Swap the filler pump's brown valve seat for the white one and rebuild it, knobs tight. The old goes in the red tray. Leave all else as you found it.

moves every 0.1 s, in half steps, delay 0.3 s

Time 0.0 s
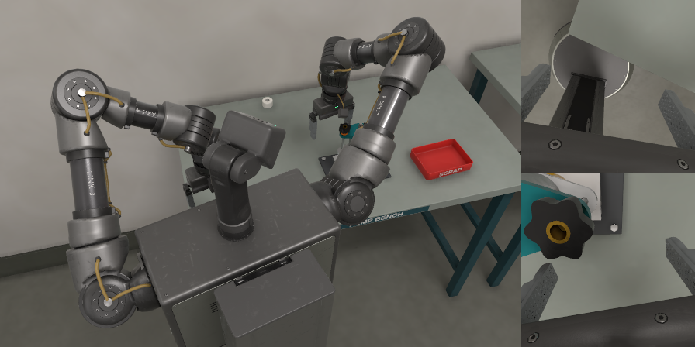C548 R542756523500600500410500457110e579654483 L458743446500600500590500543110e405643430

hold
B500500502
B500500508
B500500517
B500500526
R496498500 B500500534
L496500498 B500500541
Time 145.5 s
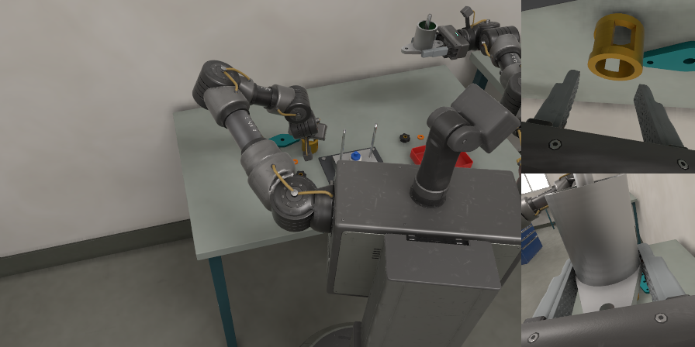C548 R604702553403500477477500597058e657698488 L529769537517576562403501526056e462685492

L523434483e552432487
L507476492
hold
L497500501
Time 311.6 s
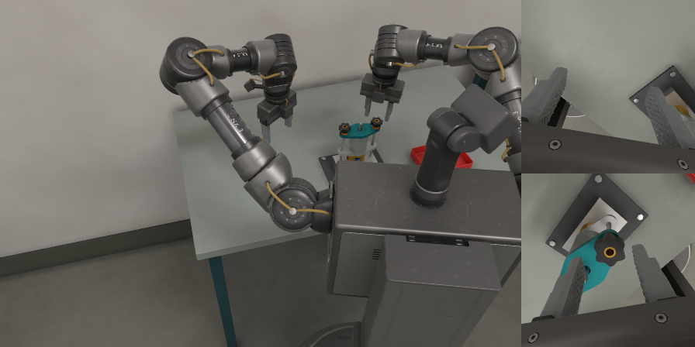C548 R574738519500600500591500460049e621656476 L500736501500600500569499573080e451652466

R500506500
R502520501
R502530501
R500534500
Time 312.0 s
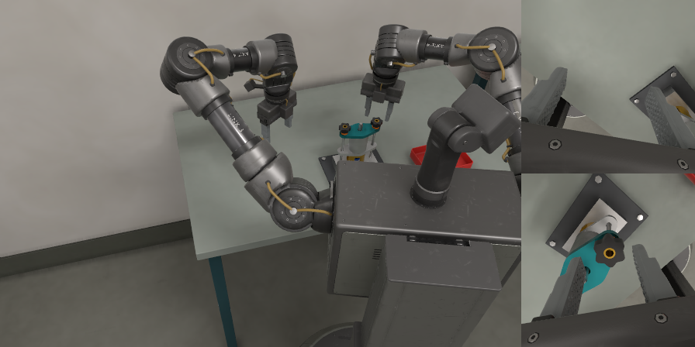C548 R575738519500600500591500460049e621656476 L500736501500600500569500573080e451651466

R500528500
hold
R501504498500500500474
hold
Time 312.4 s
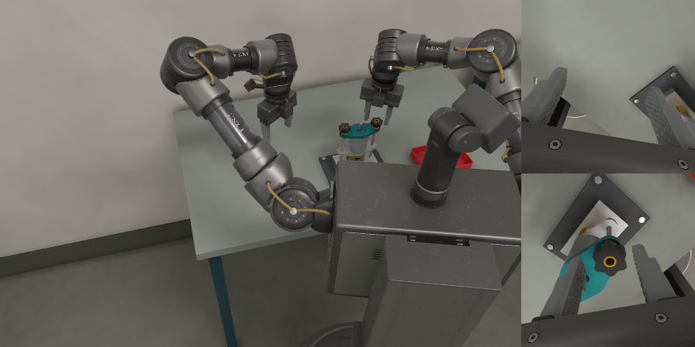C548 R575743519500600500592500460049e621659478 L501736501500600500569500573080e451651466

hold
hold
hold
hold
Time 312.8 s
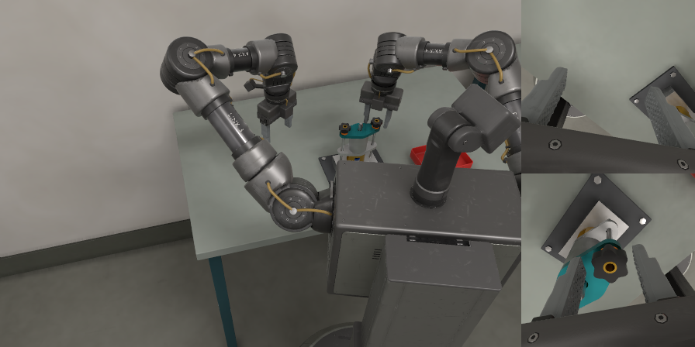C548 R575745519500600500592500460040e622660479 L501736501500600500569500573080e451651466

R499498502500522500500
R499500502502560501500
R497500501502592501500e505514507
R497500501500606500500e504506502
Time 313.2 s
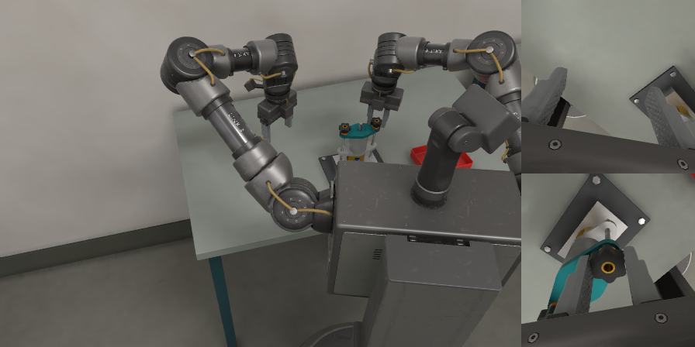C548 R575745519500600500591500459032e622661479 L501736501500600500569500573080e451651466

R497500501500610500500e500502500
R497500501500610500500e499502502
R497500501500610500500e500500500
R497500501500610500500e498498499
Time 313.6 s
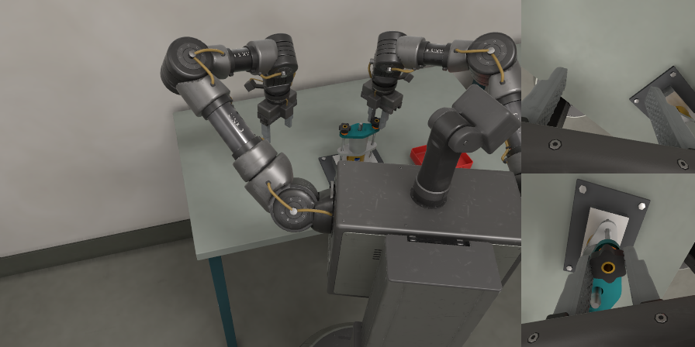C548 R575745519500600500551500414032e622662480 L501736501500600500569500573080e451651466

R497500501501588498500e497496496
R497500501501550498500
hold
hold
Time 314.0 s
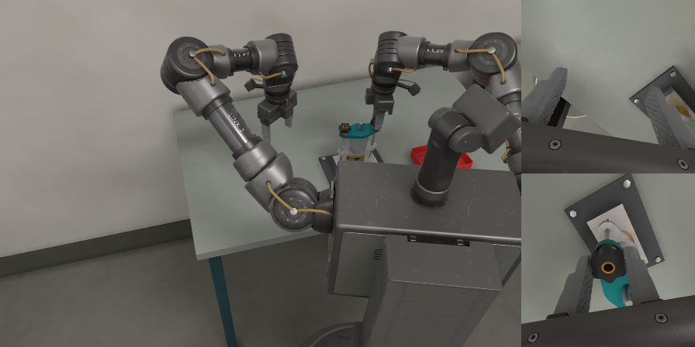C548 R575745519500600500481500402032e622662480 L501736501500600500569500573080e451651466

R499500502500542500500
R499500502500578500500e502504501
R499500502502598501500
R499500502502600501500e500498500
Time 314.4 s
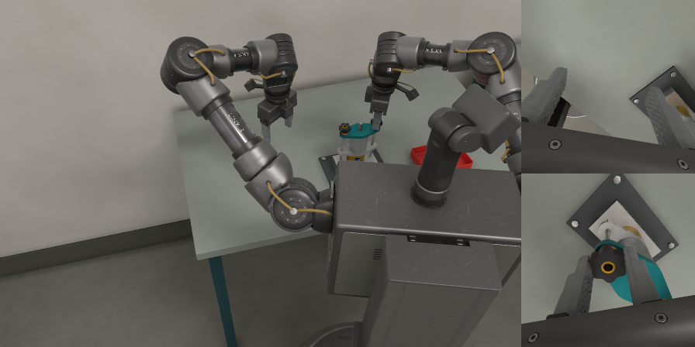C548 R575745519500600500470500405032e622662480 L501736501500600500569500573080e451651466

R500500500500600500500
R501500498500594500500
R500500500500564500500
hold
